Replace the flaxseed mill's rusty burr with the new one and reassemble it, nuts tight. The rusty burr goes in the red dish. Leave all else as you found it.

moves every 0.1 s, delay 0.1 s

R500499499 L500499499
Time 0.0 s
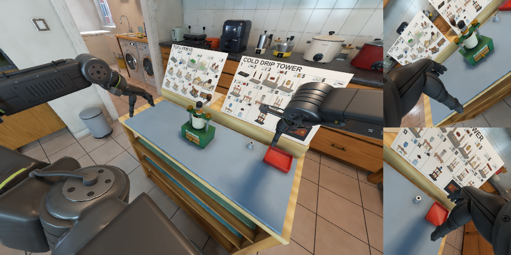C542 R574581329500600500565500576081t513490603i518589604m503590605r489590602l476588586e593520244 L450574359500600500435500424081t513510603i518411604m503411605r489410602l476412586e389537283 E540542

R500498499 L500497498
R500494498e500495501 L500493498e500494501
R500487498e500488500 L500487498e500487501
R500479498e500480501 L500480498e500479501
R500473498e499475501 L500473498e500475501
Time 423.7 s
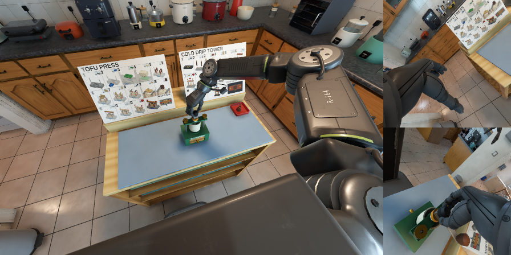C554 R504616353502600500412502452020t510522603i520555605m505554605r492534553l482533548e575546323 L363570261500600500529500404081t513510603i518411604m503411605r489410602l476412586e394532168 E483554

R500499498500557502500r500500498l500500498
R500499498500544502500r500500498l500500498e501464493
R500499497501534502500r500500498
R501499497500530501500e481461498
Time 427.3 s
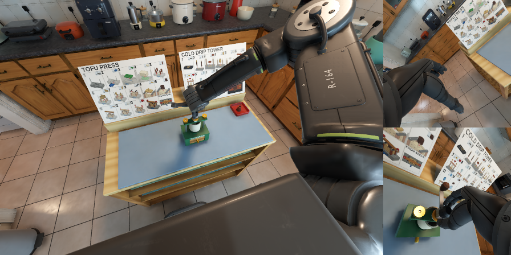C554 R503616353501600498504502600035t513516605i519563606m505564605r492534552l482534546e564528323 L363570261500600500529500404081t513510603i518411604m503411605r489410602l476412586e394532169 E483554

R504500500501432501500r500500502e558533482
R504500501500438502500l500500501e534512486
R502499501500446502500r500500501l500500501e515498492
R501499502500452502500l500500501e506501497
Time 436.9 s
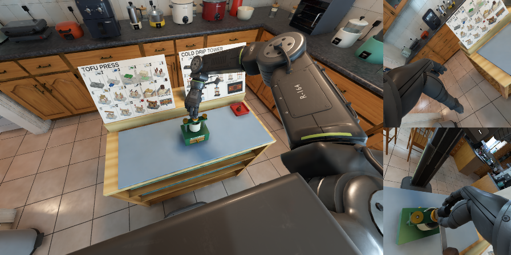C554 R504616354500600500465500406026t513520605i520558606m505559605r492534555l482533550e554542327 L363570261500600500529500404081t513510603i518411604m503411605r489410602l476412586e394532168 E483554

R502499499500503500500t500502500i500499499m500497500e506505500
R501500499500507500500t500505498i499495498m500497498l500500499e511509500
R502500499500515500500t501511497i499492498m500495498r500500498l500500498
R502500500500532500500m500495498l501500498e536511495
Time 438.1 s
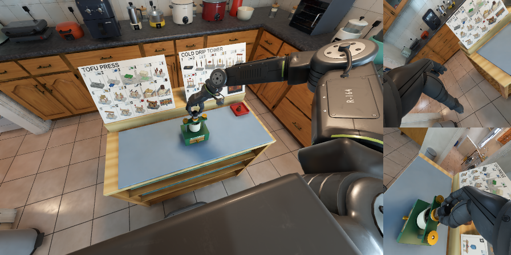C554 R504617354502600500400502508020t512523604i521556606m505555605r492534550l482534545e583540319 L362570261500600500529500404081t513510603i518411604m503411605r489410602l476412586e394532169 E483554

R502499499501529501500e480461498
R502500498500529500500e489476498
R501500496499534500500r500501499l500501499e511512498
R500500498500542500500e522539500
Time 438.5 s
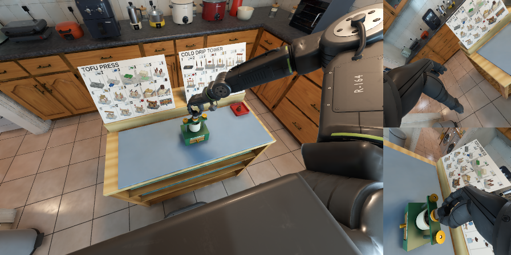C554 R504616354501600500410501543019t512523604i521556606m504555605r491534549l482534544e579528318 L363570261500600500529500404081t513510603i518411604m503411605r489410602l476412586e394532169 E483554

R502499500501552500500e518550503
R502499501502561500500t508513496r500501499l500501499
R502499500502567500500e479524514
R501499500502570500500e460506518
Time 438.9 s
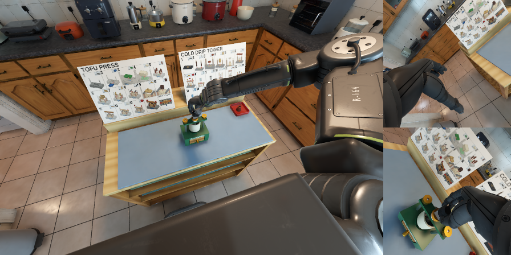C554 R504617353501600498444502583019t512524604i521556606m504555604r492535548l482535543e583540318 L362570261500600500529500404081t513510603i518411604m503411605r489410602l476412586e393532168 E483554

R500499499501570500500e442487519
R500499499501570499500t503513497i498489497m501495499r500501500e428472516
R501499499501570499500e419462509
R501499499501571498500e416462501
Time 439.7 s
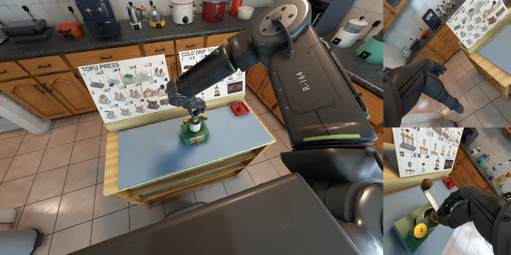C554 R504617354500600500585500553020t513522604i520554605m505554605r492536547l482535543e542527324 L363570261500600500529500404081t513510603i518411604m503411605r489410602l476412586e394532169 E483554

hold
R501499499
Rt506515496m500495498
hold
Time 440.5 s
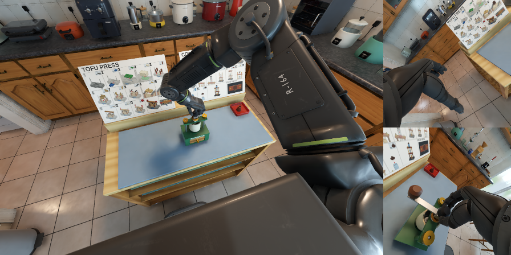C554 R504617354500600501598500519020t511522604i520555606m505555605r492536547l482535543e533526322 L363570261500600500529500404081t513510603i518411604m503411605r489410602l476412586e394532169 E483554

R501499499499484500500t500498500i500502500m500502500e499492497
R501500499499468500500t500498500i500502500m500502500
R501500499499451500500t500496500i500505500m500505500e521487499
R501500498499438500500t501495500i500506500m500507500r500500503l500499501e536490501
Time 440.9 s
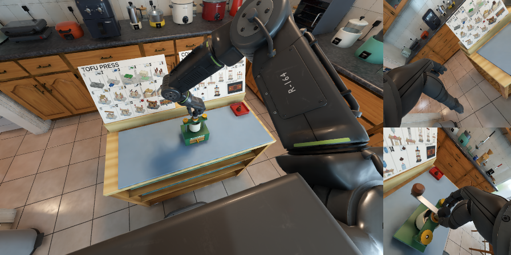C554 R504617354500600500594500535025t511519604i520557605m505557605r492536547l482535543e534524321 L363570261500600500529500404081t513510603i518411604m503411605r489410602l476412586e394532169 E483554

R501499498500433500500t501497500m500505500r500498505l501498504e552500505
R501500498500431501500r500497504l500499503e568512506
R501500498500431501500t501500500r500498504l501499505e582527505
R501500498500431501500r500499504e590539499
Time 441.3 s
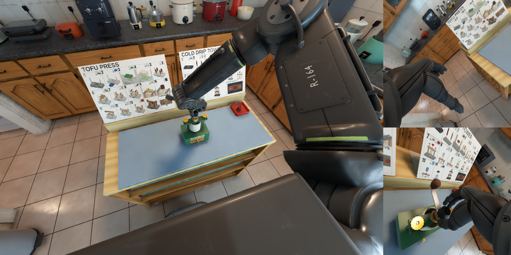C554 R504617354501600499546500589035t512516604i520563605m505563605r492534551l482534545e549522323 L363570261500600500529500404081t513510603i518411604m503411605r489410602l476412586e394532169 E483554

R501499499500431501500r500501503l500499503e589545491
R502499500501431501500r500500502e578546485
R503499500500431501500l500500501e562536482
R504499500501437502500
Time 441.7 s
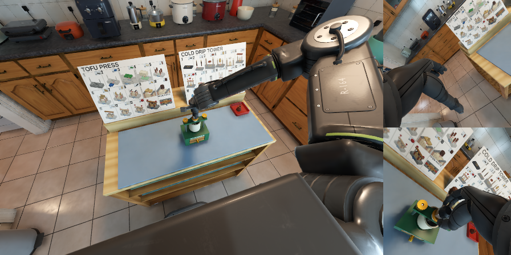C554 R503617353501600498468502595035t512515604i520563605m505563605r492534555l482533549e576535321 L362570261500600500529500404081t513510603i518411604m503411605r489410602l476412586e393532169 E483554

R503499501500445502500
R502498502500452502500e507498496
R500498503500454502500e506516499
R500499502500453502500e510537499
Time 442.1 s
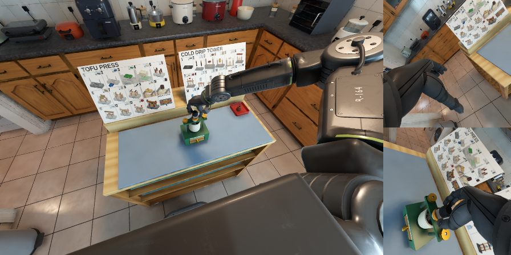C554 R504617353502600499415502553035t512515604i520563605m505563605r492534555l482533550e585538318 L362570261500600500529500404081t513510603i518411604m503411605r489410602l476412586e393532169 E483554

R501499500500451502500
R502499499499445502500
R501499499499438502500
R500499499499433502500e461521518
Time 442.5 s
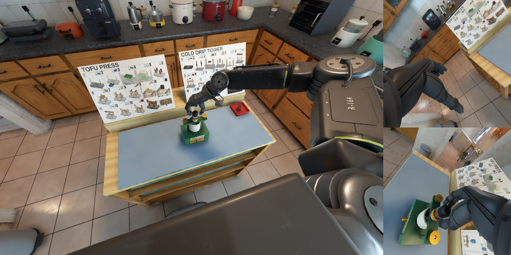C554 R504617354502600500400502501035t512516604i520563605m505563605r492534555l482533550e586549318 L362570261500600500529500404081t513510603i518411604m503411605r489410602l476412586e393532169 E483554

R499499499499431501500e449510520
R499499499499438501500e447498518
R499499498499447500500e447484516
R500500497500454500500e440463512 Le499500501
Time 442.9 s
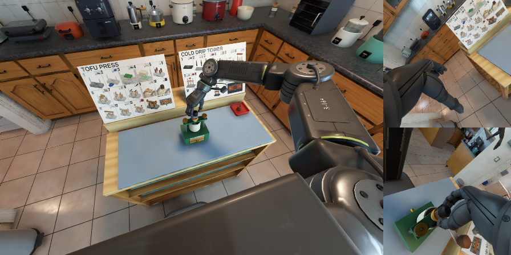C554 R504616354500600500427500431035t512516604i520563605m505563605r492534555l482533550e572554324 L362570261500600500529500404081t513510603i518411604m503411605r489410602l476412586e394532168 E483554

R501499499501465499500e443456508
R503498502502479499500
hold
hold
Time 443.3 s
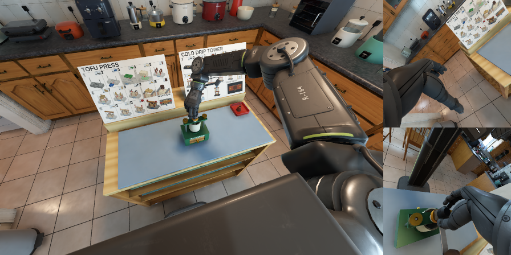C554 R504617353499600499464499407035t512516604i520563605m505563605r492534555l482533550e555543327 L363570261500600500529500404081t513510603i518411604m503411605r489410602l476412586e394532168 E483554

R503499500
hold
hold
hold
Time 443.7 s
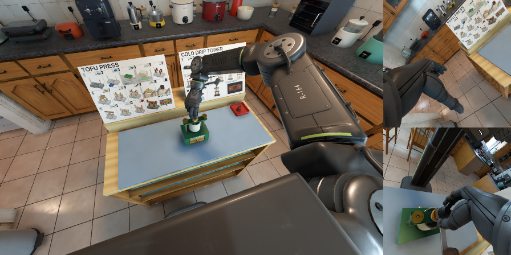C554 R504617354500600500465500406035t512516604i520563605m505563605r492534555l482533550e554542327 L363570261500600500529500404081t513510603i518411604m503411605r489410602l476412586e394532168 E483554

Rt500505500i500495500m500495500
R501499499500501500500
R501499499t500505500i500494500m500495500
R501499499500502500500t500504500i500494500m500495500
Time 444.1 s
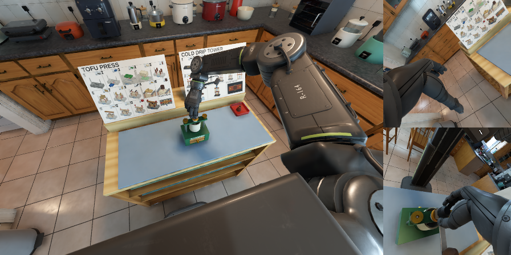C554 R504617354500600500465500406028t513519604i520559605m505560605r492534555l482533550e554542327 L363570261500600500529500404081t513510603i518411604m503411605r489410602l476412586e394532168 E483554

R501499499500502500500t500504500i500494500m500495500
R501499499500503500500t500499500i500499500m500495500e505505500
R501500499500507500500t500505499i499497499m500498499e510508500
R502500499500515500500t501513496i498493497m500495497r500500498l500500499e520511499
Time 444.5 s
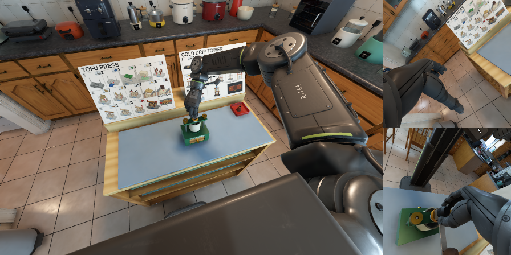C554 R504616353500600500463500407023t513520605i521556606m505556606r492534555l482533550e555542327 L363570261500600500529500404081t513510603i518411604m503411605r489410602l476412586e394532169 E483554

R502500500500534500500t502520494i498491497m500493496l501500498e537510495
R502500499500553500500t502515496i499493498m500494498r500500497e556513489
R502499499500567501500t503516496i499491498m500494498l501500498e564511484
R502499499501572501500t504517495i499490497m499493497r500500498l500500498
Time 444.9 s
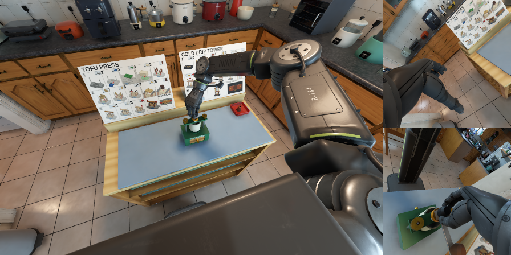C554 R504616353501600500436501423020t511522604i520555605m506555605r492534553l483533548e566545326 L363570261500600500529500404081t513510603i518411604m503411605r489410602l476412586e394532168 E483554

R502499499501572501500t505519494i498489497m499491497r500500498l500500498
R501500499501569501500t505520494r500500498l500500498
R500499499500558502500i498488497r500500498e511463489
R500499498500545503500t505519494i498488496r500500498l500500498
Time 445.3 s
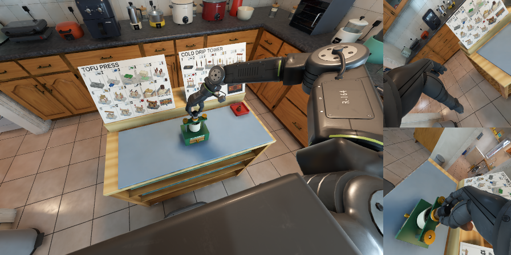C554 R504617354503600500400503495019t511523604i520555605m505555605r492533551l482533546e582542320 L362570261500600500529500404081t513510603i518411604m503411605r489410602l476412586e394532169 E483554

R501499499500534502500e483457497
R501500498500529501500e482467499
R501500497500528500500r500501499l500501499e498492499
R500501496499537500500t505517495i498490497m500494497e519530499
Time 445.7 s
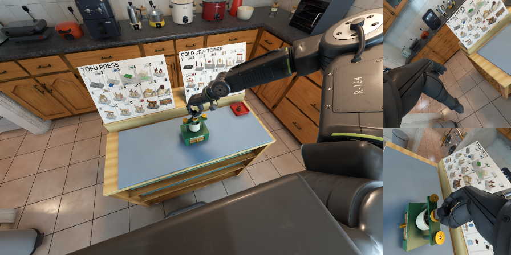C554 R504617354501600500409501541019t511523604i520555605m505554605r492533549l482533544e579529318 L362570261500600500529500404081t513510603i518411604m503411605r489410602l476412586e393532169 E483554

R501500498500552500500t506519494i498489497m500492497e520549502
R502499500501566500500t509520494r499501499l500501499
R502499500502573500500m500490497
R500499499502575500500i498487496e458508519
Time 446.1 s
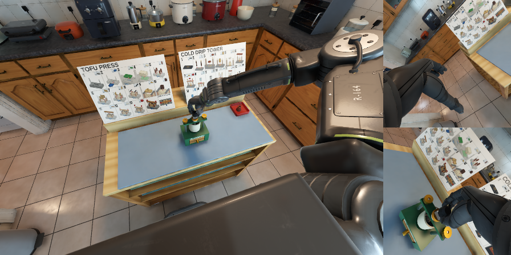C554 R503617353501600498441502581019t510524604i520556605m505555605r492534548l482534543e583539318 L362570261500600500529500404081t513510603i518411604m503411605r489410602l476412586e393532168 E483554

R499500499501574500500e436485520
R500500499501574499500r500501499e419465516
R500500499501574498500e410455507
R500499499501560498500e424463500
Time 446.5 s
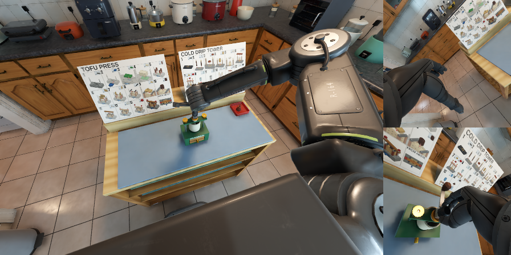C554 R503616354499600499521502598019t511523604i520555605m504555605r491535547l482535543e566537325 L362570261500600500529500404081t513510603i518411604m503411605r489410602l476412586e393532169 E483554

R500499499501537498500
R501499499
hold
hold
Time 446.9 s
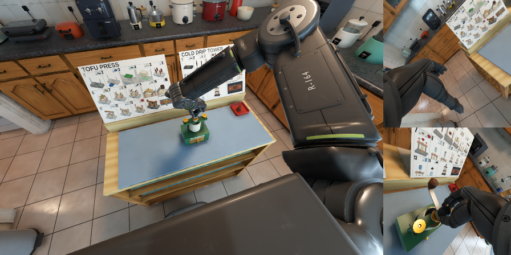C554 R504617354500600500567500574019t510524604i521555605m505555605r491536547l482535542e548528325 L363570261500600500529500404081t513510603i518411604m503411605r489410602l476412586e394532169 E483554

hold
Rt509520493m500491496
R501499499500501500500
R501499499500506500500e491497499
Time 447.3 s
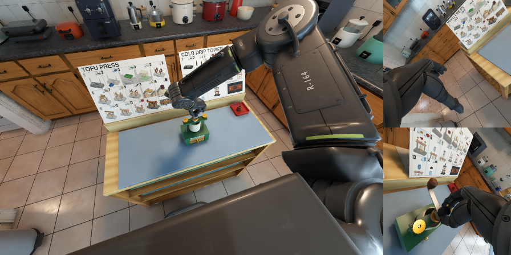C554 R504617354500600500568500573019t510524604i521555605m505555605r491536547l482535542e548528325 L363570261500600500529500404081t513510603i518411604m503411605r489410602l476412586e394532169 E483554

R501499499500515500500e481493497
R501499499500522500500e473490495
R501499500500526500500e474494496
R500499500500522500500
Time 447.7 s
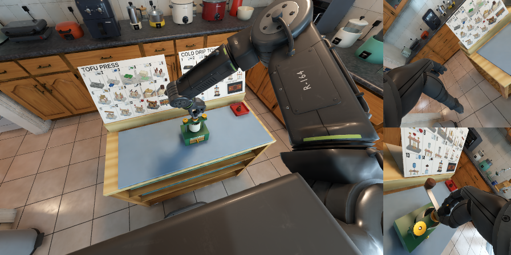C554 R504617353500600500577500564019t511523604i521555605m505554605r491536547l482535542e543526324 L362570261500600500529500404081t513510603i518411604m503411605r489410602l476412586e394532169 E483554

hold
hold
Rt510520493i497487496
R501499499
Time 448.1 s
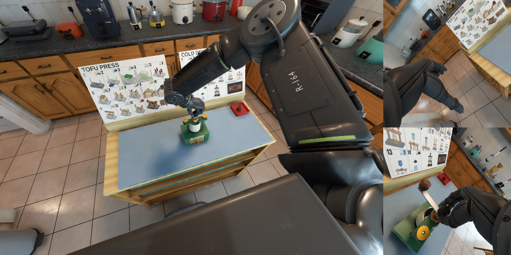C554 R504617354500600500587500549019t511524604i521555605m505555605r491536547l482535542e539526323 L363570261500600500529500404081t513510603i518411604m503411605r489410602l476412586e394532169 E483554

hold
R501499499500503500500
R501499500500510500500e494501499
R501499500500519500500e487501498
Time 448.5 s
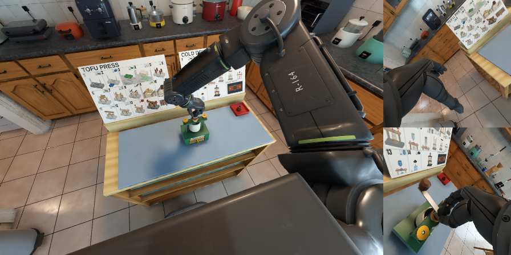C554 R504617353500600500588500548019t512524604i520555606m505555605r491536547l482535542e539526323 L363570261500600500529500404081t513510603i518411604m503411605r489410602l476412586e394532169 E483554

R501499500500524500500e481499496
R501499500500525500500e480499496
R501499500500518500500
hold
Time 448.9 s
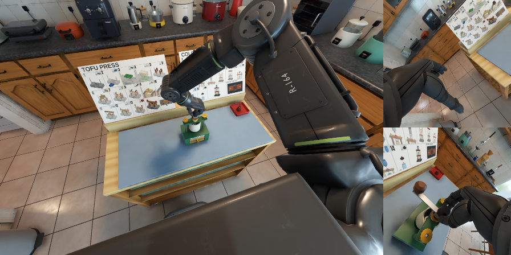C554 R504617354500600500596500527019t512523604i520555606m505555605r491536547l482535542e534526323 L363570261500600500529500404081t513510603i518411604m503411605r489410602l476412586e394532169 E483554

hold
hold
R501499499t510519494
R501499499500500500500t505509498i499494499m500496499
R501499499500498500500t500499500i500501500m500501500
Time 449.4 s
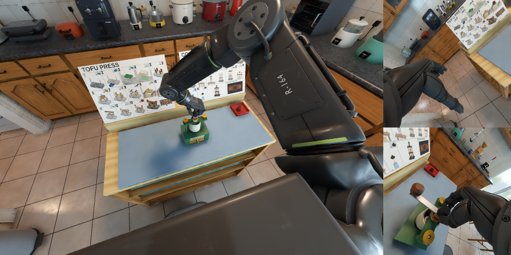C554 R504617354500600500598500519019t511523604i520555606m505555605r491536547l482535542e532526322 L363570261500600500529500404081t513510603i518411604m503411605r489410602l476412586e394532169 E483554

R501499499500491500500
R501500499500482500500t500498500i500501500m500501500
R502500499500463500500t501498500i500502500m500502500
R502500500500446500500t501497500i500503500m500503500e525486499
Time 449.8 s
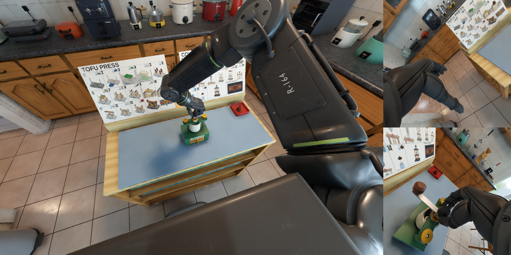C554 R504617353500600500595500532023t511521604i520558606m505557606r491536547l482535542e533525322 L363570261500600500529500404081t513510603i518411604m503411605r489410602l476412586e394532169 E483554

R502499500500433501500t501494500i499507499m500507499r500498502l500500502e542490501
R501500498499429501500t501495500i500505499r500499505l500499502e562504506
R501500497499427501500m500503500r500499504l500498505e581522507
R501500497500427501500l500499503e595539503
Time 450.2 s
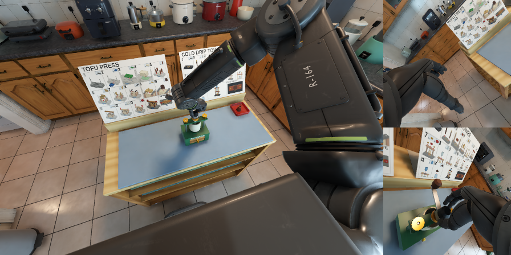C554 R504617354501600499548501588035t512516604i520563605m505563605r491534550l482534544e545522322 L363570261500600500529500404081t513510603i518411604m503411605r489410602l476412586e394532169 E483554

R501499499501427502500r500500502e596553495
R502499500501427502500l501500501e590552485
R503499501501428501500i500499500r500500502l501500501e570540481
R504499501501431501500r500500502
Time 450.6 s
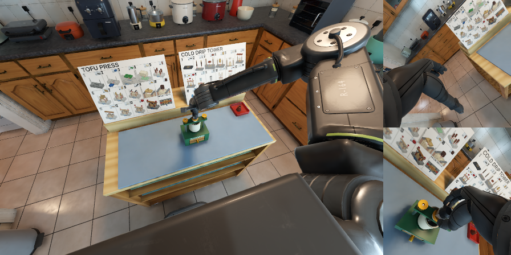C554 R503617353501600498466502594036t512515604i520564605m505563605r492534552l482533547e574535322 L362570261500600500529500404081t513510603i518411604m503411605r489410602l476412586e393532169 E483554

R502498501501451502500l500500501
R501497502501473503500r500500502l500500501
Rl500500501
Rl500500501
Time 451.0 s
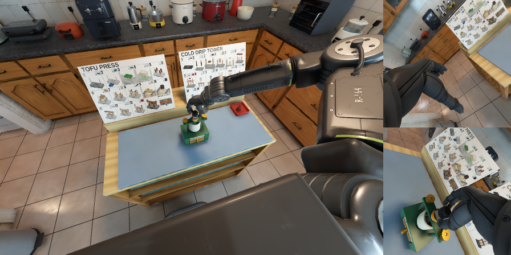C554 R503616353501600500423501564035t512515604i520563605m505563605r492534554l482533548e585539318 L362570261500600500529500404081t513510603i518411604m503411605r489410602l476412586e393532169 E483554

Rl500500501
hold
Rt500505500i500496500m501495500e502505500
R500500499500501500500
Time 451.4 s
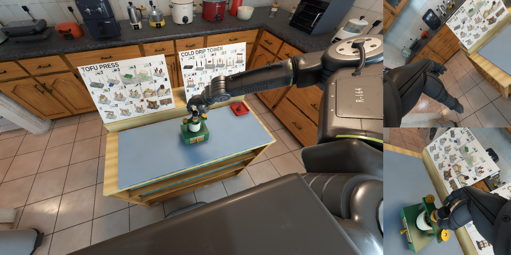C554 R504616354500600500422500563035t512515604i520563605m505563605r492534555l482533549e586539317 L362570261500600500529500404081t513510603i518411604m503411605r489410602l476412586e393532169 E483554

R500500499500502500500i500496500m500495500e503510500
Rt500504500i500496500m500495500e502510500
R501500499500502500500t500501500i500496500m500495500
Rt500499500i500496500m500495500
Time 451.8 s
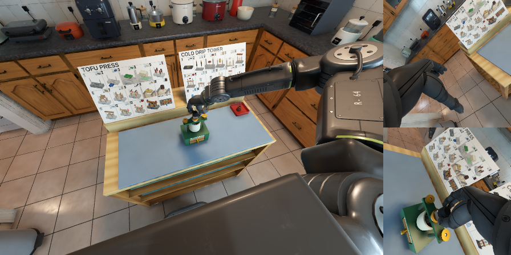C554 R503617353500600500423501564025t512520604i520557605m505556605r492534555l482533549e586542317 L362570261500600500529500404081t513510603i518411604m503411605r489410602l476412586e393532169 E483554

R501499500500505500500i500496500m500500499
R501499499501510500500i500496500m500500499
R501500499500517500500i499498500
R501500499500524500500t501509499i499498499m500495499
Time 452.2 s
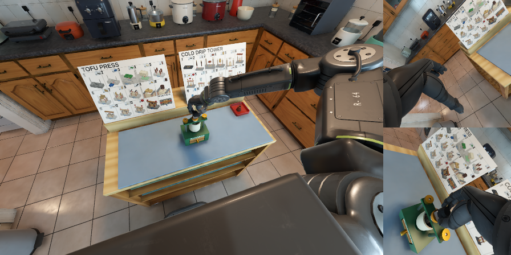C554 R503616354501600500428501570024t512518604i521554605m505556605r492534555l482533549e587543317 L362570261500600500529500404081t513510603i518411604m503411605r489410602l476412586e394532169 E483554

R501499499500530500500t502515497i498494498m499491498r500500497l501500498
R502499499501533500500t502521494i498491497m499488496
R502499499501528500500t502516495i499493498m499490496
Rt504516495i499492497m500488495r500500498l500500498
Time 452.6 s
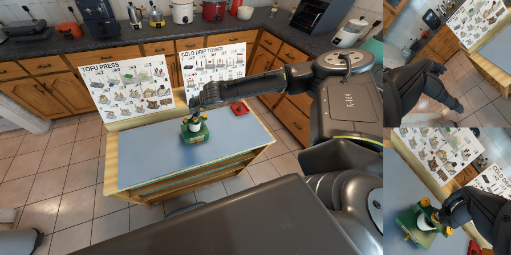C554 R503616353500600499455501589019t510522604i520553605m505556606r492534553l482533548e585546319 L363570261500600500529500404081t513510603i518411604m503411605r489410602l476412586e394532169 E483554

Rt506518494m499487494r500500498
R503499500500502500500t508518495r500500498l500500498
Rr500500498l501501498
R503499500500501500500r500500498
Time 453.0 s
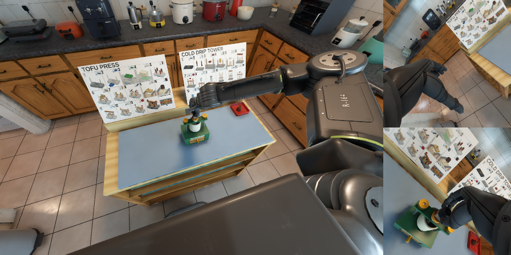C554 R503616353500600500464500593019t509522604i520552604m505556605r492534551l482533546e583547320 L363570261500600500529500404081t513510603i518411604m503411605r489410602l476412586e394532169 E483554

hold
Rt508518494r500501498l500500498
R503499499500502500500
R503499499500509500500e494496503
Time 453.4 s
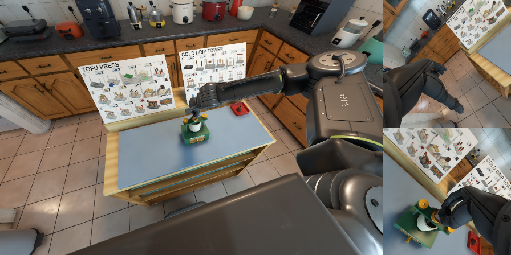C554 R503616353500600500465500594019t510522604i520552604m505556605r492534549l482534544e583547320 L363570261500600500529500404081t513510603i518411604m503411605r489410602l476412586e394532169 E483554

R503499499500517500500
R503499500500524500500t508518495r500501499l500501500
R502499500500525500500
R503499499500519500500
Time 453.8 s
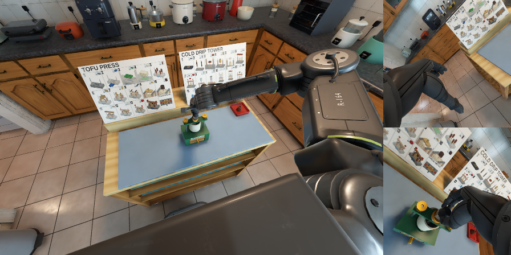C554 R503617353500600500482500598019t510523604i520552604m505556605r492535547l482535543e580547321 L363570261500600500529500404081t513510603i518411604m503411605r489410602l476412586e394532168 E483554

hold
Rt510518494i498493498m499486494
hold
hold
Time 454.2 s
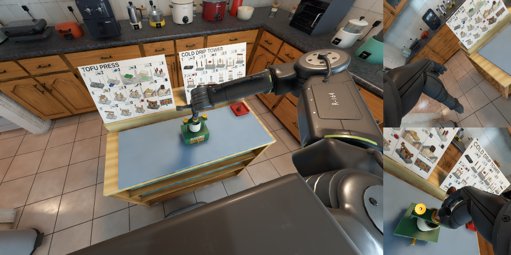C554 R503617353500600500495500600019t510523604i520552605m505556605r492536547l482535543e577548322 L363570261500600500529500404081t513510603i518411604m503411605r489410602l476412586e394532168 E483554

R503500499500509500500e487490504
R502500499500518500500e476483507
R502499499500525499500e469476508
R502499499499526499500e467478507
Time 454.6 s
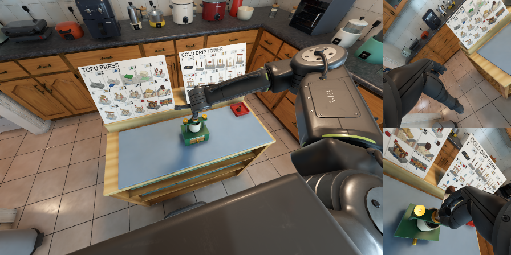C554 R503617353499600500506500600019t510523604i520552605m505556605r492536547l482535543e574546323 L363571261500600500529500404081t513510603i518411604m503411605r489410602l476412586e394532168 E483554

R503499498499519499500
R503499498500511500500
Rt511518494m500485494
R503499498500502500500
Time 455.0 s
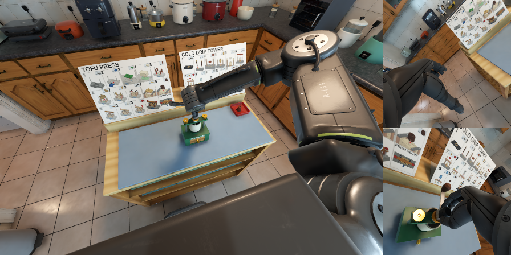C554 R504617353500600500525500597019t510523604i520552605m504556605r492536547l482535543e567540325 L363570261500600500529500404081t513510603i518411604m503411605r489410602l476412586e394532168 E483554

hold
hold
R502499498499512500500e484492502
R502500498499524500500e470481502
